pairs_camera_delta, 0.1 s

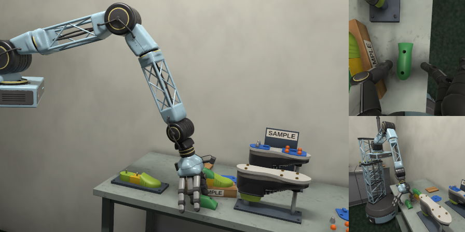R 103 316 1380, 29 95 15, -37 25 -90, 73, tips 0 -49 175, 30 124 157, 0 47 178, -30 125 157. Camera 629, 7 -98 -21

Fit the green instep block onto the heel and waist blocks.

position x=+0 y=+7 z=+3 rotation rx=+0.0 ry=+0.1 rz=-0.1 grip=+1 thumb thumb_x=+0 thumb_y=-1 thumb_z=+0 middle middle_x=+0 middle_y=+1 middle_z=+0 ring ring_x=+0 ring_y=+0 ring_z=+0
